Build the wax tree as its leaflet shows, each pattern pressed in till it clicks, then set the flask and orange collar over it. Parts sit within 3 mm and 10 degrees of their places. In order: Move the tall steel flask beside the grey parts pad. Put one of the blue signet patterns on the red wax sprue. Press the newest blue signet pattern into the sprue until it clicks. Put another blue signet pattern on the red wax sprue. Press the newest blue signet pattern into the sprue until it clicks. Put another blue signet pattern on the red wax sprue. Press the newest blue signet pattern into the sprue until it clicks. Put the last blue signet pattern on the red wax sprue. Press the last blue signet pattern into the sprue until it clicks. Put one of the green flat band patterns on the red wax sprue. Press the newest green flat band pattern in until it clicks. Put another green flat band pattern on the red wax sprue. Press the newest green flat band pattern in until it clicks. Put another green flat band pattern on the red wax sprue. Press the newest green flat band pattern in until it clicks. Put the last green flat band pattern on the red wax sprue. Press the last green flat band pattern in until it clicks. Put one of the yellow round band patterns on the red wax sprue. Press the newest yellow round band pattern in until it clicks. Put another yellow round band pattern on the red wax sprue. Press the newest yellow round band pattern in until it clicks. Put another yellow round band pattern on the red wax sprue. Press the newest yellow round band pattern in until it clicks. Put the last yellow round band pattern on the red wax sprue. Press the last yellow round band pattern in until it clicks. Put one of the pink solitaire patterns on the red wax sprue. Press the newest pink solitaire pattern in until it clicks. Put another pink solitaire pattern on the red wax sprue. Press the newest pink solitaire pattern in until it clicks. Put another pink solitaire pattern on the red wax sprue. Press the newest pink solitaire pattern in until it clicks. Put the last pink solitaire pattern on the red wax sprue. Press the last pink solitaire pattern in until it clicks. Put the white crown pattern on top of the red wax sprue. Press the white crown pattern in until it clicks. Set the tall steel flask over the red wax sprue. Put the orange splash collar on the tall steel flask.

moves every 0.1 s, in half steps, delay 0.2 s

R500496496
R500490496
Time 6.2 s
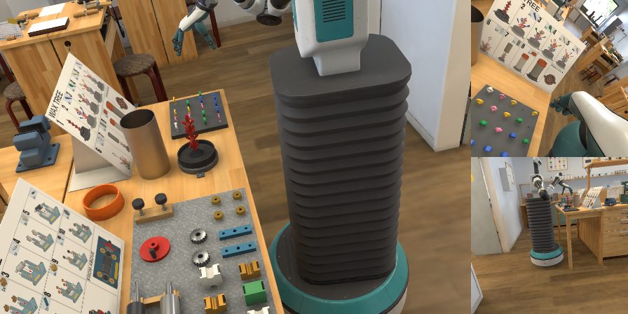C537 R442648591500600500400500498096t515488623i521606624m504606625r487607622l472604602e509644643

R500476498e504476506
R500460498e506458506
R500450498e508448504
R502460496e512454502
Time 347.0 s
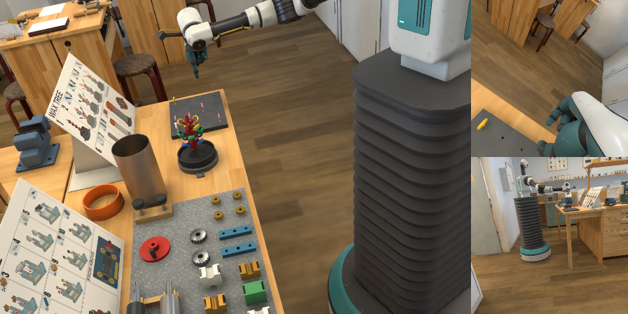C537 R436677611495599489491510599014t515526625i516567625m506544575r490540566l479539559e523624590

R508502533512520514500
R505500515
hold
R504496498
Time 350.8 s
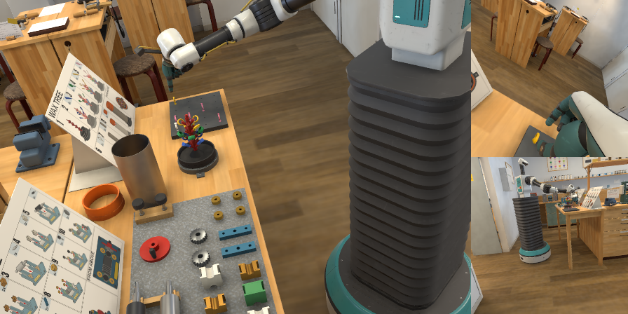C537 R413679594483599497485501599014t515526625i516567625m506544575r490540566l479539559e506625586

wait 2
R505508503
R504520507502502501500
R503528505
R502524500
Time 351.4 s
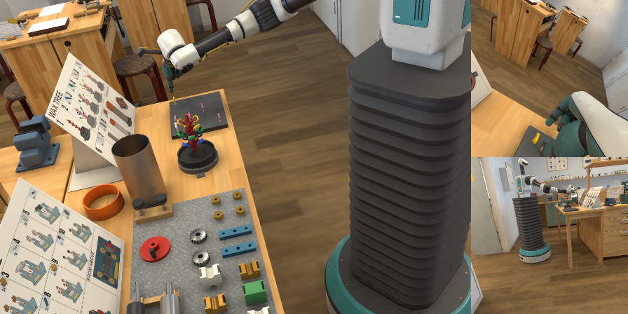C537 R413680595484599497485500599014t515526625i516567625m506544575r490540566l479539559e506626585

R504514499
hold
hold
hold
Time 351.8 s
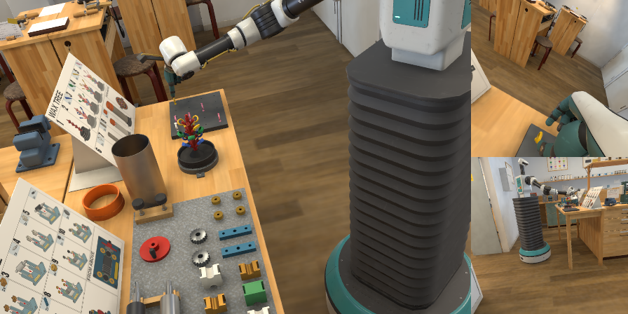C537 R413685595483599498485500599014t515526625i516567625m506544575r490540566l479539559e506630582

R503510497
R501524496
R501530498
R501522498t500502499
R504514499t501507498i500496499m500500499
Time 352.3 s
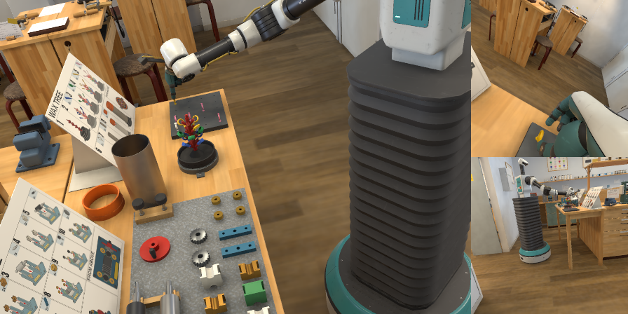C537 R413688595483599498485500599014t515526625i516567625m506544575r490540566l479539559e506632580

R504508499t500501500i499499500
Rt500506499i500495499r500500499
Rt501512497i502489497m500500497r500500497l500500498
Rt502517495i503485495
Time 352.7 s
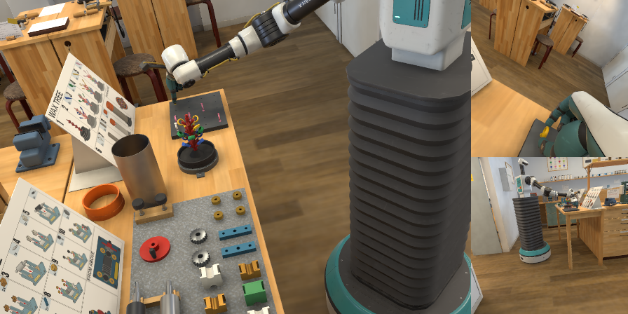C537 R412692595483599498485500599009t515530624i515565625m506544574r490540566l479539559e506635577

Rt501512497i501488497m500500497r500500497l501500497
Rt501508498i501492498m500500497r500500497
Rt500505499i500495499m500500497l501501497
R506498499t500503499i500497499m500500497r500500497
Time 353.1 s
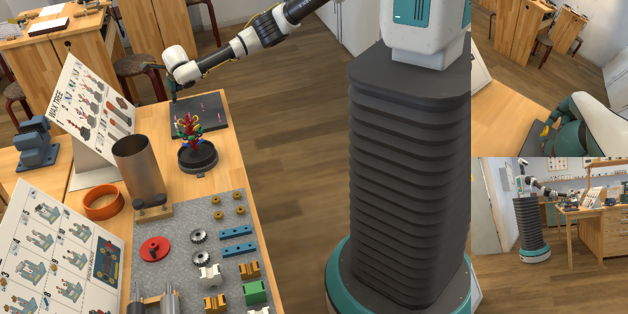C537 R412692595483599498485500599006t515533624i516563624m506544571r490540563l479539557e506635577

Rm500500497l500500498
Rt500503499i500497499r500501498l500501498
Ri500498500
Rt500502500l500501500
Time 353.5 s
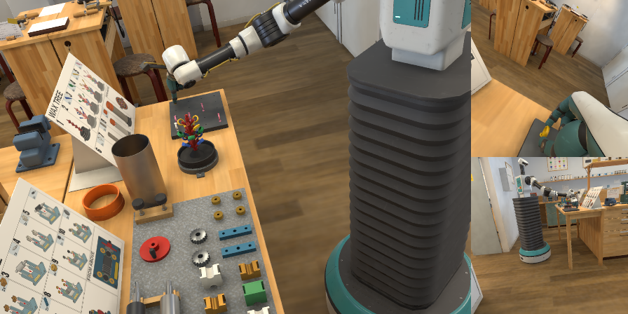C537 R413692595483599498485500599007t515531624i515564625m507544567r490540560l479540554e507635577

Rm500500501r499501501
Ri501496499l500500501
Rt501503499
R504494499m500500501
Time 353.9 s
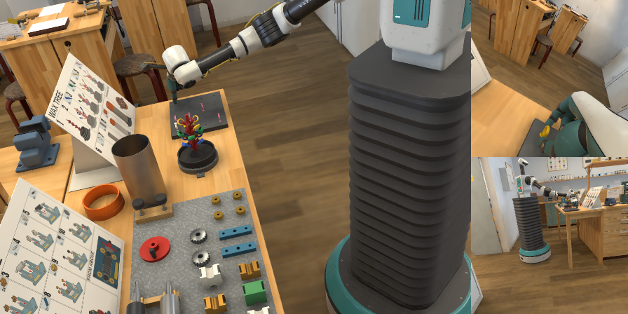C537 R413692595483599498485500599008t515531624i515565625m507544566r490541559l479541553e507635577

R504486499
R504476499
R504462499l501499501
R509446502
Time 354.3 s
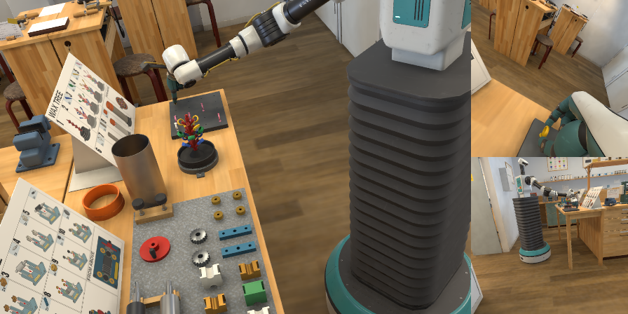C537 R413691595483598498485500599007t516531624i516564625m507544567r490542560l478541554e507634579

R514428497501498498500
R522412482504494491500
R524418457506488484500
R520438431509482479500
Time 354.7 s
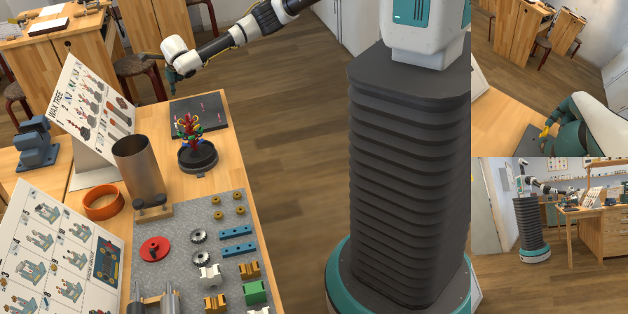C537 R414682595483599498485499599007t516531624i516564625m507544567r490542560l479540555e507626586

R515460412510478475500
R506472395512476472500
R502478386513476470500
R500480372513474470500
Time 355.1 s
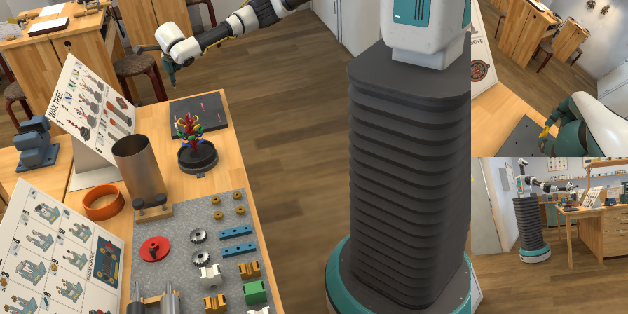C537 R418669583496600503473496596007t516531624i516564625m507544567r490542560l479540555e504625584

R501478368513472472500
R503476365514472474500
R503474367514472474500
R506470369513470476500
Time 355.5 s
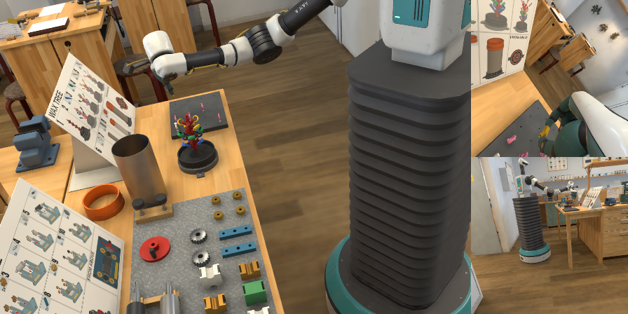C537 R419665556517597514453495588007t516531624i516564625m507544567r490542560l479540555e497638546

R511468371513470478500
R515470374513472478500
R521472373513472480500
R531480377514472482500
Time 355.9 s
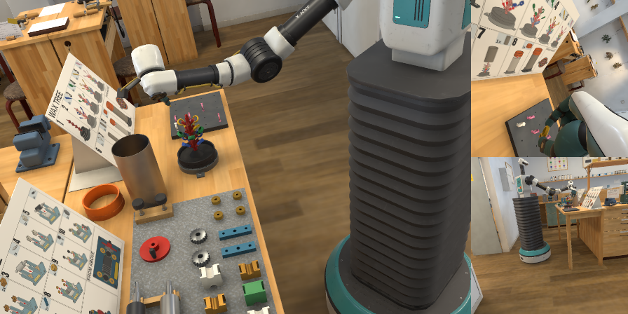C537 R420660533528592526437497578007t516531624i516564625m507544567r490542560l479540555e496635525

R539490385514474484500
R542512413511480487500
R538532445506488492500
R529538478
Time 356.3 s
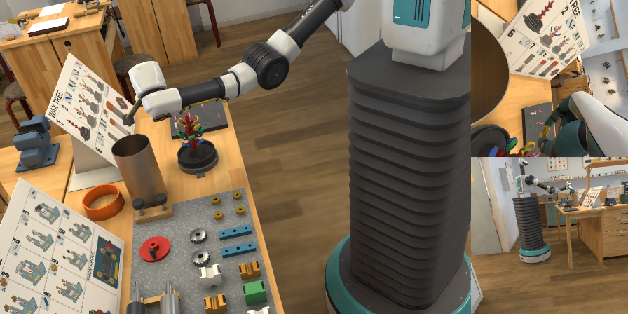C537 R425656508534584542423499564007t516531624i516564625m507544567r490542560l479540555e499630505

R519528495
R511514503
hold
R504496499
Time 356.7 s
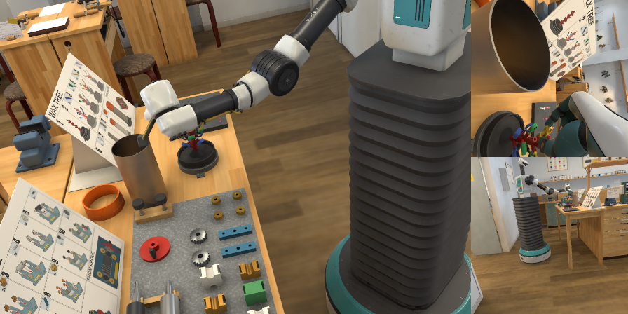C537 R431663501534582546420500560007t516531624i516564625m507544567r490542560l479540555e504634501

R504496499
hold
R504498501502498501500
R508498500507492504500
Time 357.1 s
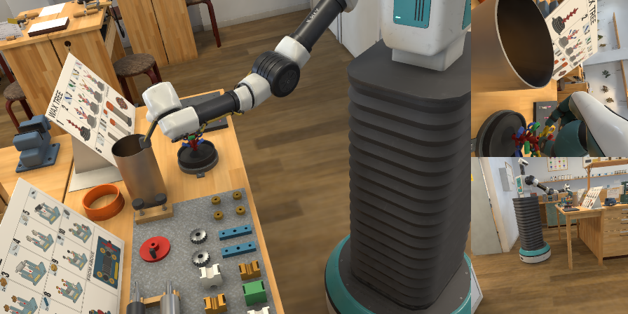C537 R431664501534582546420500560007t516531624i516564625m507544567r490542560l479540555e504634501

R511500501510488506500
R511504503t499503500m500500501r500500501
R508504506
R508504506
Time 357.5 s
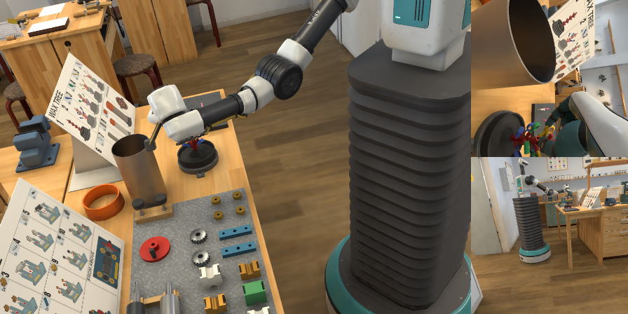C537 R432664501530581551417496556007t516531624i516564625m507544567r490542560l479540555e507637502

R506504507
R508502506
R505500505
hold
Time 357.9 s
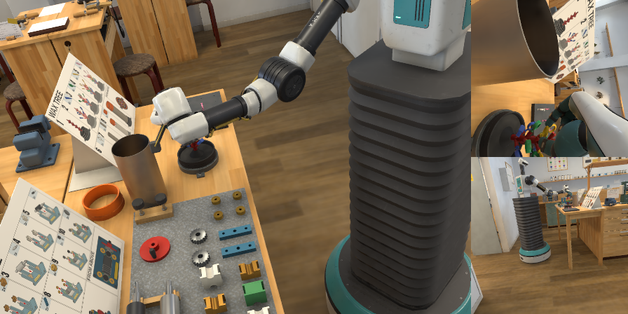C537 R433666502529580552417495555007t515531624i516564625m507543568r490542561l479540555e508640503

hold
hold
R504498501t501505499i500495499
R507500502i500494499r500500499
